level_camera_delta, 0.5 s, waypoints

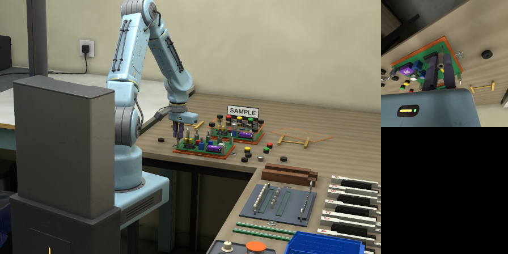R -23 708 2191, 0 100 0, -85 0 53, 12. Base. Camera 775, 1 30 96, 100 -4 0

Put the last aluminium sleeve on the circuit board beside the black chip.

R498500499500500500488 B500500500
